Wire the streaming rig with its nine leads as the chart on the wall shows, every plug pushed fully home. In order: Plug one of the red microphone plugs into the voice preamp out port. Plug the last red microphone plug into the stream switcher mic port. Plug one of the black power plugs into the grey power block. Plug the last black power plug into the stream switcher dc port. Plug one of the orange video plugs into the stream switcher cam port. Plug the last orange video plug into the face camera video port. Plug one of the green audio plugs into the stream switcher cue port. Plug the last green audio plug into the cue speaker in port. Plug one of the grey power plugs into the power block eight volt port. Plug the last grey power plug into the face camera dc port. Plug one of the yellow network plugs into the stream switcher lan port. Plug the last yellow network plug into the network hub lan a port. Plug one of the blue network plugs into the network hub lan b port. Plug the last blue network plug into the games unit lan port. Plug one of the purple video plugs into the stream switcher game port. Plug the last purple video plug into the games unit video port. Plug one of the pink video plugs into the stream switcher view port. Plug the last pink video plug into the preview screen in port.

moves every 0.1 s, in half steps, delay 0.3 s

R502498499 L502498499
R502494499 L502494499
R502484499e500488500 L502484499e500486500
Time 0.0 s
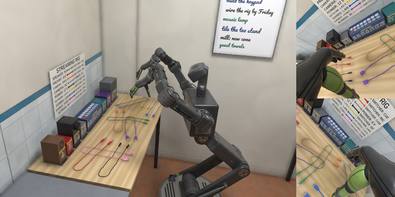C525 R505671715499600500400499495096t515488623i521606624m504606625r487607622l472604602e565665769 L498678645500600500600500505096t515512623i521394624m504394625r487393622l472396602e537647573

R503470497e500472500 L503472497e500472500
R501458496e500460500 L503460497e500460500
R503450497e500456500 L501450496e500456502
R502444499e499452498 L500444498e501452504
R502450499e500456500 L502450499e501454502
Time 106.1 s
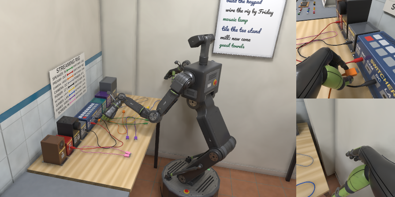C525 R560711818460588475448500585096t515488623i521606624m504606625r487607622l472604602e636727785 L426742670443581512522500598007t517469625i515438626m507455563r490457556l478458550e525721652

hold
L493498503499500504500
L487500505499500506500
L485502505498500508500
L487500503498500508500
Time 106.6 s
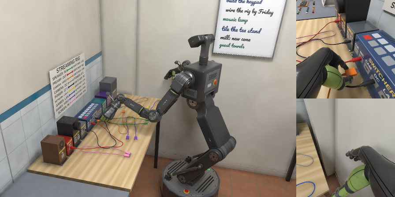C525 R560711818459588475448500585096t515488623i521606624m504606625r487607622l472604602e636727785 L425743670442581512522501598007t517468625i515438626m507455563r490457556l478458550e524720653

L489498504
L489496504
L489498504502500500500
L489498504502498500500
L493496503
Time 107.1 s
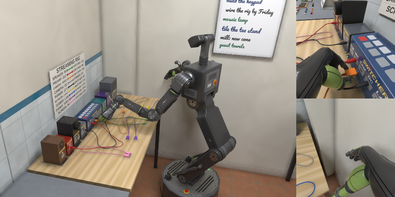C525 R560711818459588475448500585096t515488623i521606624m504606625r487607622l472604602e636727785 L420743671438578511521503598007t517468625i515438626m507455563r490457556l478458550e523720655

L498492501502498500500
L500496500t502484495i503516495
L499504498t502481494i503519494
L496502499502494499500t502479493i504522492
L493496503506490499500t503476491i504524490
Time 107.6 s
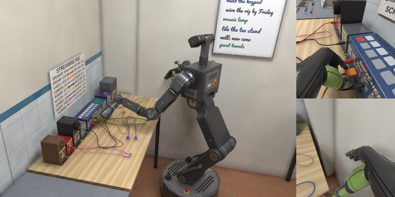C525 R560711818459588475448500585096t515488623i521606624m504606625r487607622l472604602e636727785 L418743671438578511520502598007t516468624i515438626m507455563r490457556l478458550e521718657

Lt504473490i505527489
L496496501502496500500t505471488i506529487
hold
hold
L493498503498506501500t506469486i506531485
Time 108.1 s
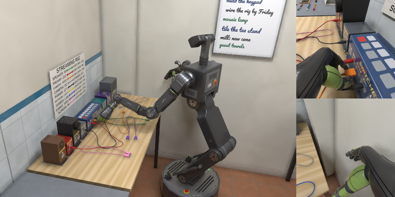C525 R560711818459588475448500585096t515488623i521606624m504606625r487607622l472604602e636727785 L418743672438578511515499599006t515468624i515438626m507455563r490457556l478458550e520718659

L491498504496510501500t507467485i507533484
L488498506498504501500i507534484
L486496507501498502500t506467485
L486496509504496501500
L484496509504496501500
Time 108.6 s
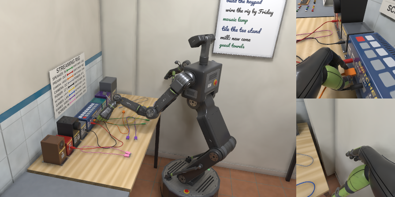C525 R561710818459588475448500585096t515488623i521606624m504606625r487607622l472604602e636727785 L417743672439578511518500598005t515467624i515438626m507455563r490457556l478458550e519717659

L484500509504494501500
L485498511506494501500
L487496511
L489496512t510469486i507535483
hold
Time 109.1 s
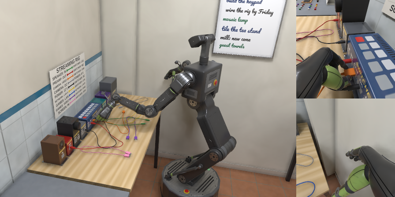C525 R561710818459588475448500585096t515488623i521606624m504606625r487607622l472604602e636727785 L416743672438578509512498599005t513466624i515437626m507455563r490457556l478458550e517716662

L489498510
L490498506500504502500t506469486
L493498504498506501500
L493498503498508501500
L496498501498508501500
L496498501
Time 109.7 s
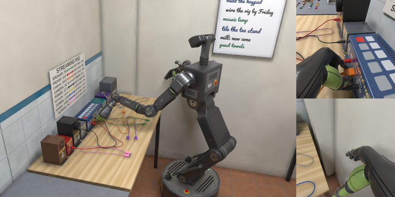C525 R561710818459588475448500585096t515488623i521606624m504606625r487607622l472604602e636727785 L415743672438578509512498599004t512465623i515436626m507455563r490457556l478458550e517715663

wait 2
Lt503483494i503519493
Lt500499500i500501500
Lt500502500i500498500
Lt501504500i500496500
Lt501508500i500495499m500500502r500501502l500501501
Lt502507500i500497499m500503504r501504504l501502505
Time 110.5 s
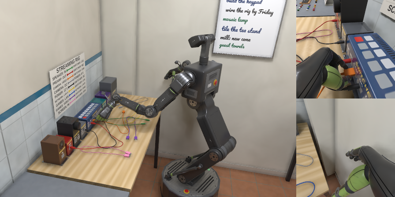C525 R561711818459588475448500585096t515488623i521606624m504606625r487607622l472604602e636727785 L416743672439578510515499599006t512466624i515435626m507455563r490457556l478458550e518716661

Li500500499m500501509r500501505l500502504
Lm500501507r500501503l501502506
L505488497i500502500m500499506r500499505
L509470498l501500504e499498487
L521458507500504500500l500500502
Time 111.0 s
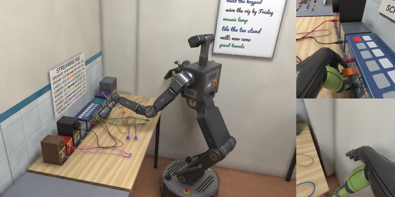C525 R560711818459588475448500585096t515488623i521606624m504606625r487607622l472604602e636727785 L415743673438578510515499599015t514474624i515430625m507458567r490460560l478460554e518716661

L538454523500510500500t501500501m499500502r500500502
L554460543500516500500l500500501
L564468560500522500500r500501501
L568478569500526500500r500501501e531522491
L571480574500528500500e531520491
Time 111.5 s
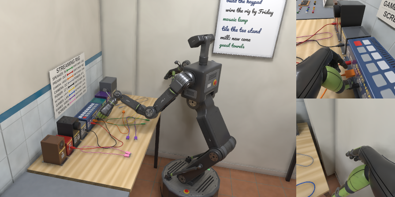C525 R560711818460588475448500585096t515488623i521606624m504606625r487607622l472604602e636727785 L419736675439578513519499598015t514475624i515432625m507457573r490459565l479461559e519717659

L573482574500528500500e530518497
L573482576500530500500e526518502
L571480576500530500500e523516505
L571482576500528500500e519512508
L573480576500528500500
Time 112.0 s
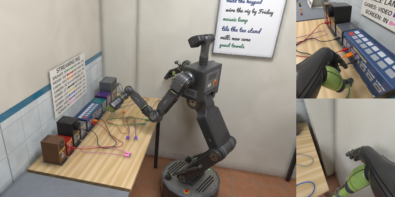C525 R560711818460588475448500585096t515488623i521606624m504606625r487607622l472604602e636727785 L437730693443578526541499591015t515474625i515432625m506457574r490460566l479461560e527723657

L573482574500530500500
L571480574500530500500
L571480576500528500500e508506520
L571480576500528500500e505504524
L571482576500528500500e506504528
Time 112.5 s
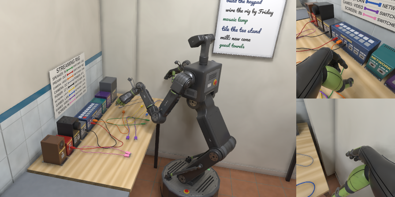C525 R560711818459588475448500585096t515488623i521606624m504606625r487607622l472604602e636727785 L456725714452578540564500577015t515474625i515432625m506457574r490460566l479461560e533726660

L571482576500530500500
L571484576500530500500
L571490576500528500500
L571496576500528500500e511502533
L569502575502530500500e510502529
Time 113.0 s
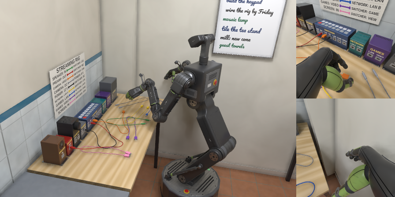C525 R560711818459588475448500585096t515488623i521606624m504606625r487607622l472604602e636727785 L475721735464578551581500558015t515474625i515432625m506457574r490460566l479461560e535728667

L569510575502530500500e514502528
L571514576500528500500e518504529
L571516576500528500500e512500529
L569518575500530500500e492492525
L569516575500530500500e490490526
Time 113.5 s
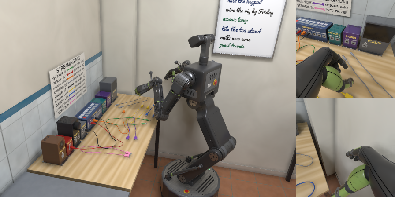C525 R560711818459588475448500585096t515488623i521606624m504606625r487607622l472604602e636727785 L495721757478578558594501534015t515474625i515432625m506457574r490460566l479461560e538729676

L567516573500528500500e503492531
L569518574500528498500e512496536
L571518576500528498500e514494538
L568516577502528500500
L569516575502530500500
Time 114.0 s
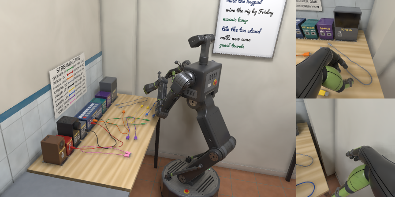C525 R560711818459588475448500585096t515488623i521606624m504606625r487607622l472604602e636727785 L514726778493579561600501509015t515474625i515432625m506457574r490460566l479461560e539727684

L569516575500530500500e510486543
L569516575500528500500e487472548
L568516577500528500500e465458552
L565516573500528500500e458450556
L562514568500526498500e464444557
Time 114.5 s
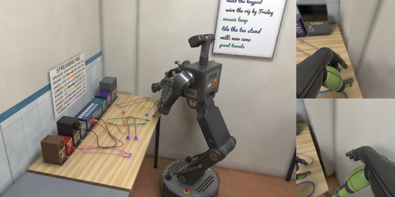C525 R561711818459588475448500585096t515488623i521606624m504606625r487607622l472604602e636727785 L533732799510579561598501482015t515474625i515432625m506457574r490460566l479461560e543725695

L552510557500522498500e474446551
L538506542502516500500e483456539
L522504521502510500500e490472524
L509498506
hold
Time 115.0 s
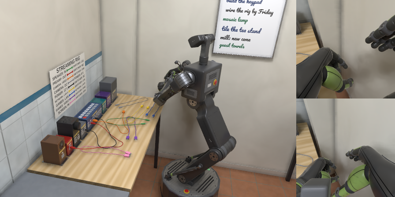C525 R560711819459588475448500585096t515488623i521606624m504606625r487607622l472604602e636727785 L550736818524579556591501460015t515474625i515432625m506457574r490460566l479461560e535712710

hold
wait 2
L499498498
hold
L497498495
hold
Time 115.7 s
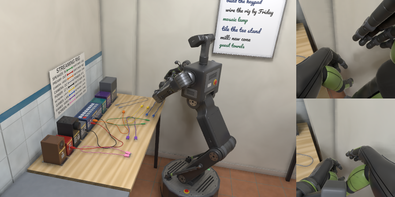C525 R561711818459588475448500585096t515488623i521606624m504606625r487607622l472604602e636727785 L553737822526579556590501456015t515474625i515432625m506457574r490460566l479461560e534709713

hold
hold
B500503503
B501512513
B501524528
L494496492 B501537542
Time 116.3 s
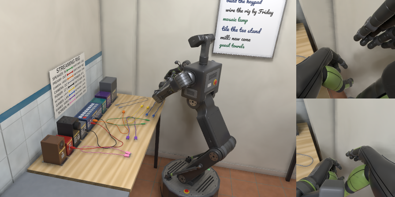C525 R561711818459588475448500585096t515488623i521606624m504606625r487607622l472604602e636727785 L553737821526579556590501456015t515474625i515432625m506457574r490460566l479461560e534709712

B500548554
B500557563
B500562569
B500564572
B499563572
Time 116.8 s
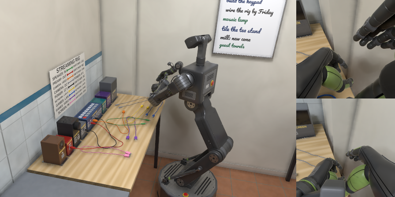C525 R537711801462588470438500579096t515488623i521606624m504606625r487607622l472604602e616727776 L529737803520579558594501467015t515474625i515432625m506457574r490460566l479461560e523709691

B499560568
B500554561
B500545551
B500534539
B500522525
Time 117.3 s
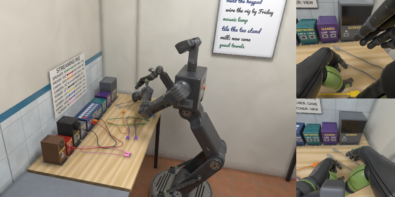C525 R494711750472588462420500560096t515488623i521606624m504606625r487607622l472604602e577727747 L486737750504579562600501492015t515474625i515432625m506457574r490460566l479461560e508709642

B501509510
hold
hold
hold
hold
